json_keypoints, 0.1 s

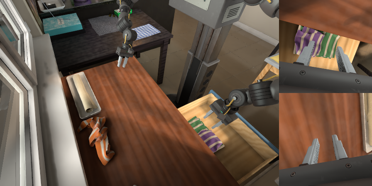R 465 -202 911, 47 16 -87, 88 -3 47, 31. L 278 432 916, 23 -17 -96, -2 -99 17, 50. Camera 783 602 1606, -32 -57 -76, -86 51 -1
{"right": {"points": [409.4, -221.2, 1015.4, 443.0, -201.6, 899.1, 487.9, -203.3, 922.9]}, "left": {"points": [250.6, 452.6, 1031.1, 277.8, 397.9, 922.0, 279.0, 466.9, 910.2]}}

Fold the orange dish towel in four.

{"right": {"points": [409.7, -221.4, 1015.4, 443.2, -201.9, 899.0, 488.1, -203.6, 922.7]}, "left": {"points": [276.4, 437.0, 1045.3, 309.2, 383.4, 937.2, 307.9, 452.3, 925.3]}}
